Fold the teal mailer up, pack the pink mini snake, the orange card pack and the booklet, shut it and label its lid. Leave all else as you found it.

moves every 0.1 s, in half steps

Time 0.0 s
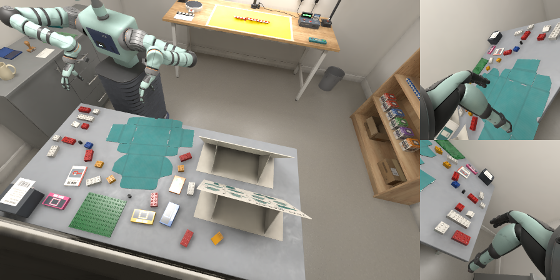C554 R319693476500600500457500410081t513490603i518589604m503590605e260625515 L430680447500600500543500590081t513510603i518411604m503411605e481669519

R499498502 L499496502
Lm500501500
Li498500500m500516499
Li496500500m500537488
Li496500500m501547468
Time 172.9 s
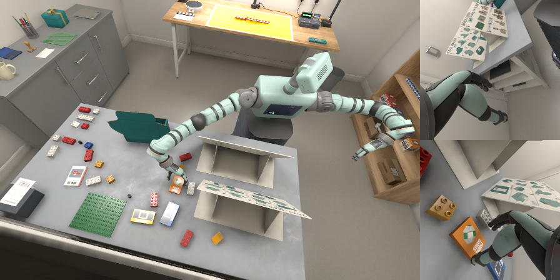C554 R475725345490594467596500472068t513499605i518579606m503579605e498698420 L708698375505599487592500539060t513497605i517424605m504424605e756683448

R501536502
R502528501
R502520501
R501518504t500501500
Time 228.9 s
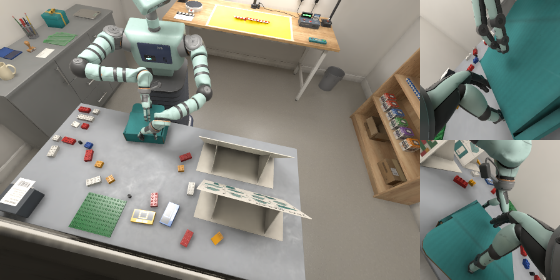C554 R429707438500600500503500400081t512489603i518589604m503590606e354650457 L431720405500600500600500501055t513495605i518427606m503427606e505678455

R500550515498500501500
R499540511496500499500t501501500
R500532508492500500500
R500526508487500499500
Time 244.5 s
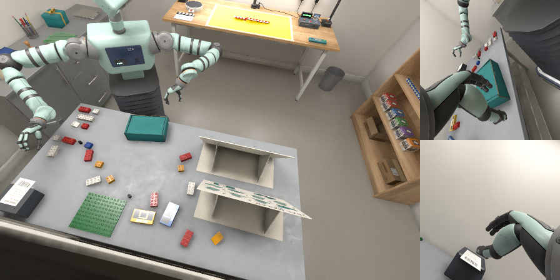C554 R314695368520553418488418444035t512515604i518563605m503563605e263656463 L461698457504599486595500531056t513495604i518426605m503426605e519659530

hold
hold
hold
hold
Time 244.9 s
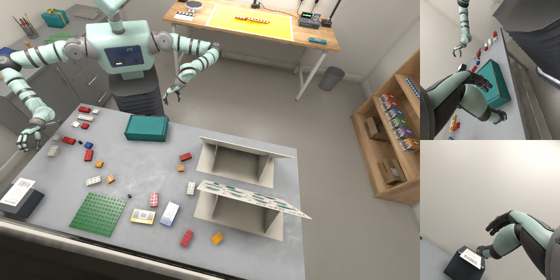C554 R313696367520553418487418444035t512515604i518563605m503563605e263656463 L460698457505599487595500531056t513495604i518426605m503426605e519659529

hold
hold
R494522477
R490546453
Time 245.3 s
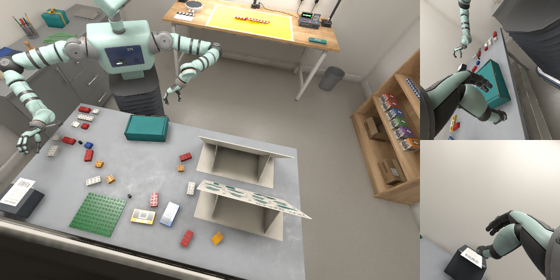C554 R312699363520553418488418444035t512515604i518563605m503563605e264659463 L461698457504599487595500531056t513495604i518426605m503426605e519659529

R488552445e522576482
R488550445500498500500
R487548450e530568482
R490542453e535568483
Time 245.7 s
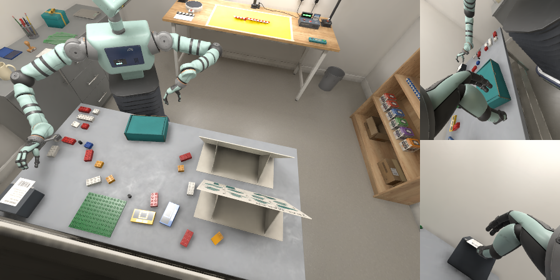C554 R310711351521553418488418444035t512515604i518563605m503563605e270674458 L461698457504599487595500531056t513495604i518426605m503426605e519659529

R489536457e535560485
R490526461e534542481
R491516465e532532481
R492508469e530526482
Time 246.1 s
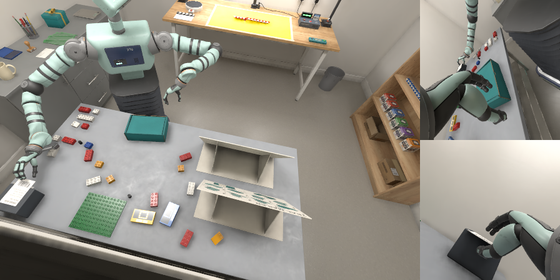C554 R308717342521553418488418444035t512515604i518563605m503563605e277684455 L461698457505599487595500531056t513495604i518426605m503426605e519659529

R493504473e526516481
R494500477
R496496486
R499496496
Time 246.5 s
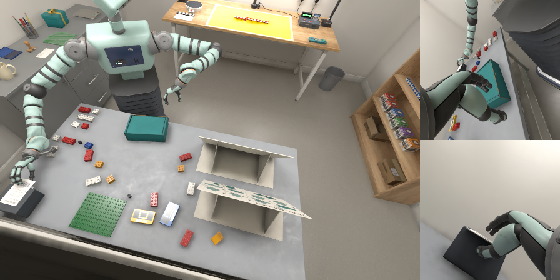C554 R307718338521553418488418444035t512515604i518563605m503563605e281686452 L461698457504599487595500531056t513495604i518426605m503426605e519659529

hold
hold
Rt500503500i500497500m500497500
Rt500506500i500495500m500495500
Rm500495500
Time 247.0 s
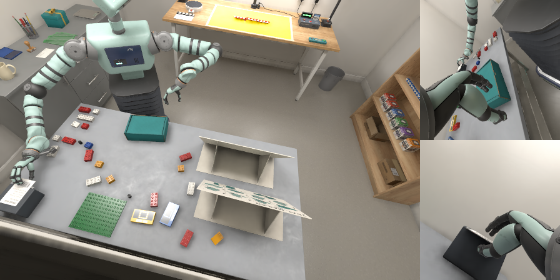C554 R307718338521553418488418444029t512519604i518560605m503560605e281686451 L461698457504599487595500531056t513495604i518426605m503426605e519659529

Rt500505500i500495500m500495500
Rt500504500i500495500m500495500
Rt500504500i500495500m500495500
Rt500504500i500495500m500495500
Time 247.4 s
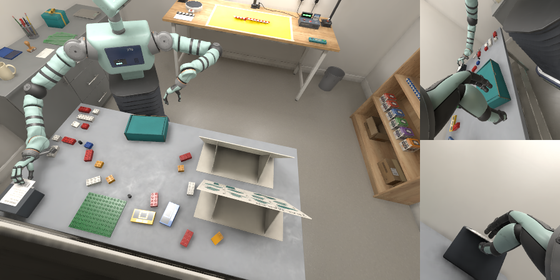C554 R307718338521553418488418444018t513524605i518554605m503554605e281686451 L461698457504599487595500531056t513495604i518426605m503426605e519659529

Rt500504500i500495500m500495500
Rt500504500i500495500m500495500
Rt500505500i500495500m500494500
Rt500505500i500495500m500494500
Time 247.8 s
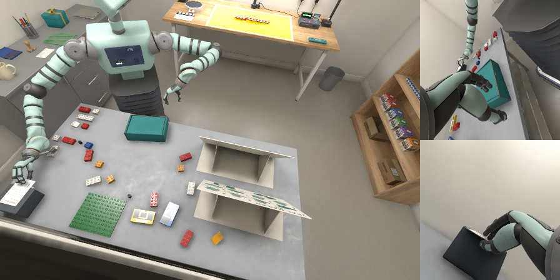C554 R307717338521553418488418444008t513528605i518549605m503549606e281686451 L461698457504599487595500531056t513495604i518426605m503426605e519659529

Rt500505500i500495500m500500499
Rt500505500i500494500m500500499
Rt500506500
Rt500504499i500497499m500497499
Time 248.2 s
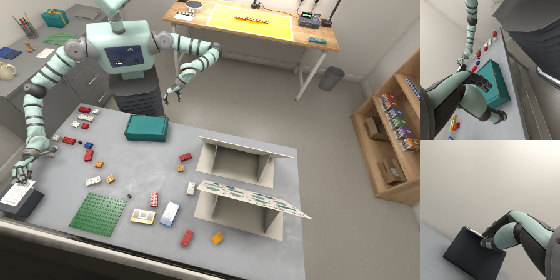C554 R307717338521553418488418444004t513531606i518545606m503550606e281686452 L461698457504599487595500531056t513495604i518426605m503426605e519659529

Rt501510496i499494497m500495498
Rt502516493i499491495m500493497
Rt502517493i499491495
Rm501493497
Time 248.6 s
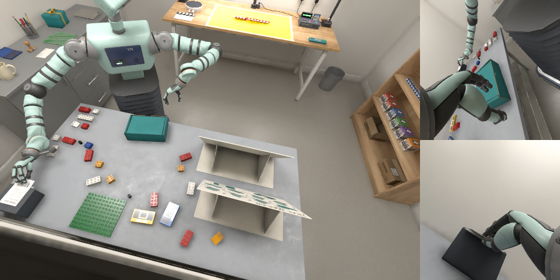C554 R307717338521553418488418444000t513535603i517544605m503549605e281686451 L461698457504599487595500531056t513495604i518426605m503426605e519659529

Rt501512495i499489494
R501502502i499489495
hold
hold
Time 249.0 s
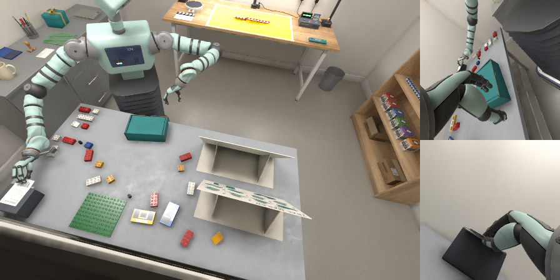C554 R307717338520553417488418445000t513535603i517544605m504549605e281686451 L461698457504599487595500531056t513495604i518426605m503426605e519659529

R501486502e497502505
R501470504e492502510
R500454506e487496512
R501440510i500489495m500497499e483488513
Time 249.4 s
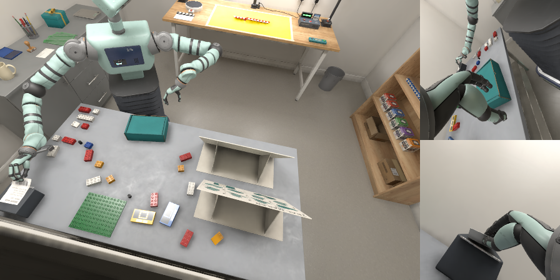C554 R307711338521553418488418444000t512536603i516543605m504545604e279686453 L460698457504599487595500531056t513495604i518426605m503426605e519659529

R501424512t502508497i500491496m500498499
R503414512t502506498i501492497m500499500
R509412512
R516418514500498500500t502507498i500492497m500498499e477440500
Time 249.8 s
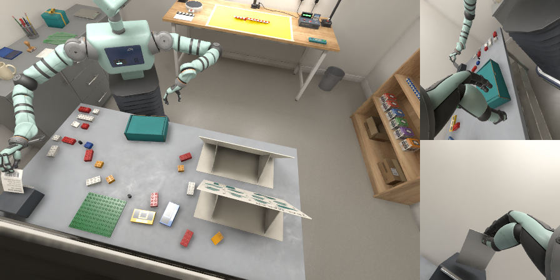C554 R308693340521553418488418444000t513535603i518543605m504546605e273677455 L461698457504599487595500531056t513495604i518426605m503426605e519659529

R537434523500492500500i499493497e483448498
R560456532499488498500t501509496i499492496m500497498e490468501
R572478537500488500500t501508497i499493497m500498499
R578490537500486500500t502509497i499492497m500497499
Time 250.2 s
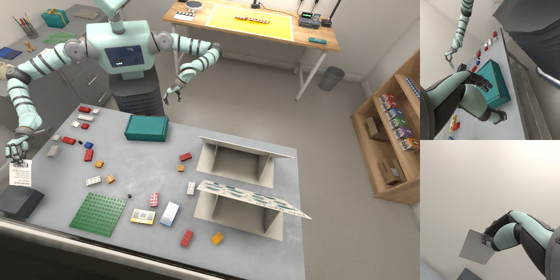C554 R322685347527553420493418443000t513535603i518543605m504546605e270668455 L461698457504599487595500531056t513495604i518426605m503426605e519659529

R580496537500484500500t502511496i499491496
R578496537500484500500i499490495m500496498e510508489
R578496537499486498500t502512495i499489495e513508486
R580498537499486498500e515512486
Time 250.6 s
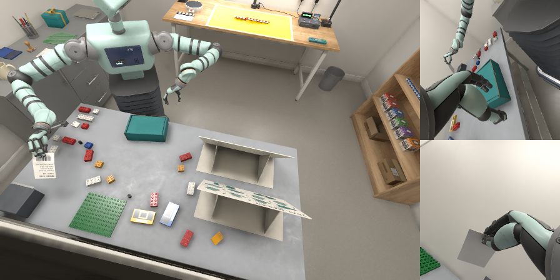C554 R340685355536553423498418443000t513535603i520542605m504546605e272670454 L461698457505599487595500531056t513495604i518426605m503426605e519659529

R580496537498484501500e517516485
R578498537500484500500i496492496e518516483
R578496537500484500500e522514480
R580498537500486500500e525516479
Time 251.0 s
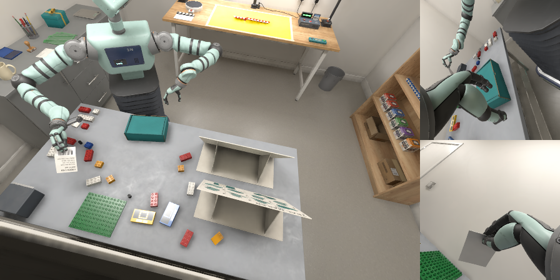C554 R358685363544553428505418443000t512535603i518542605m504546605e276673450 L461698457504599487595500531056t513495604i518426605m503426605e519659529

R580496537500486500500
R579496539500484500500t504510497m500496499
R578498537500484500500t505511496i499491496
R578496537500486500500t505512495i499490495m500495498e537516474
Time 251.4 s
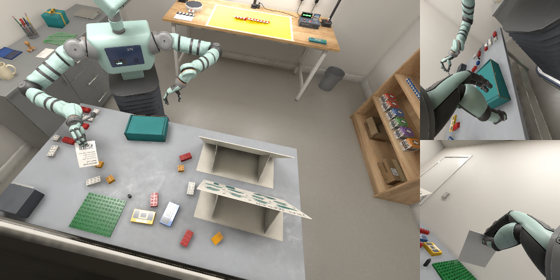C554 R376685371552553433512418444000t512535604i517542605m504546605e282678446 L461698457504599487595500531056t513495604i518426605m503426605e519659529

R580496537500486500500t504508497i500493497m500497498e540514473
R580498537500484500500t504509497e543518474
R578498537500484500500m500498499e545518476
R578496537500486500500e547516475
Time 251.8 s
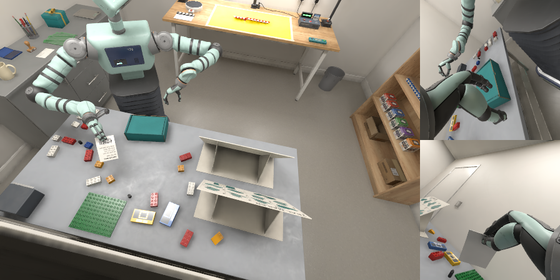C554 R395685379559553439518418446000t512535604i518542605m504546605e292682440 L461698457504599487595500531056t513495604i518426605m503426605e519659529

R578496537500486500500t503508497e552514476
R571498535500486500500e548514479
R543496522499490498500e530508488
R512496507
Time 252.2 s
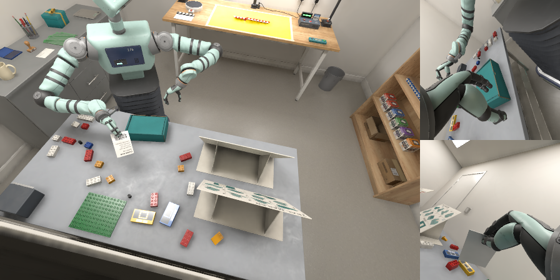C554 R407685385564553444522418447000t512535604i518542605m504546605e301684436 L461698457504599487595500531056t513495604i518426605m503426605e519659529

hold
hold
Rt504508497
hold
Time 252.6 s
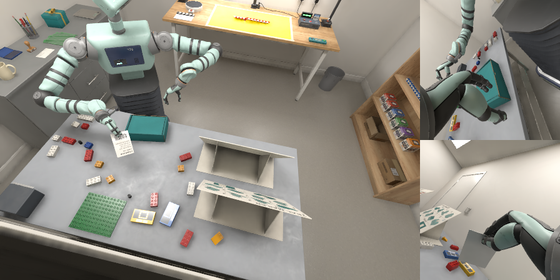C554 R407685385564553444522418447000t513535604i518542605m504546605e301684436 L461698457504599487595500531056t513495604i518426605m503426605e519659529

R498498501
hold
hold
R496496501
B498506494
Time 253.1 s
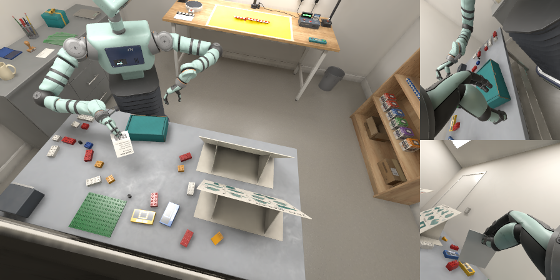C554 R407685385564553444522418447000t513535604i518542605m504546605e301684436 L461698457504599487595500530056t513495604i518426605m503426605e519659529

B495516483
B491526471
R508494508501500502500 B488536461
R508494508 B486546453
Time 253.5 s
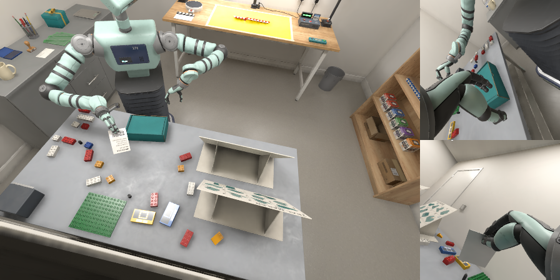C554 R403685391558553438516418445000t513535604i518542605m504546605e302684449 L464698457503599486598500521056t513495604i518426605m503426605e528659525

B484553446
B482557440
B482560436
B482561436
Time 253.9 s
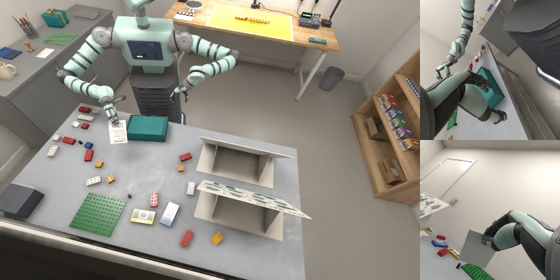C554 R399685404545553428506418443000t513535604i518542605m504546605e311684479 L471698458501599486600500502056t513495604i518426605m503426605e546659512

B482560437
B484556441
B485551447
B486543454
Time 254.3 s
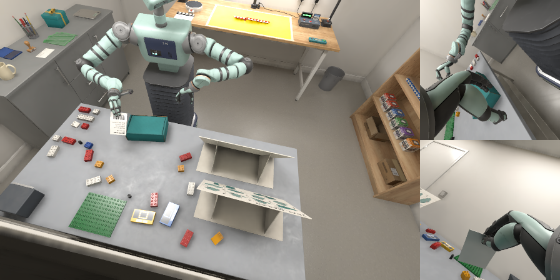C554 R398685417531553422496418443000t513535604i518542605m504546605e324684507 L479698457498599486599500484056t513495604i518426605m503426605e561659496

B489534463
B492524474
B496513486
hold
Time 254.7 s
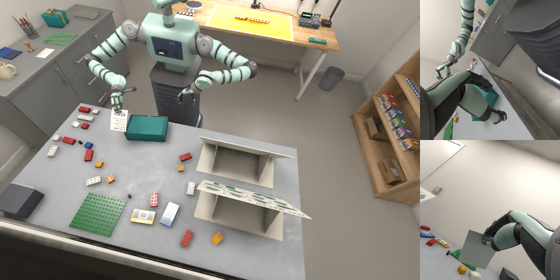C554 R398685422526553420492418443000t513535604i518542605m504546605e332684520 L481698456497599486598500478056t513495604i518426605m503426605e567659488

hold
hold
hold
hold
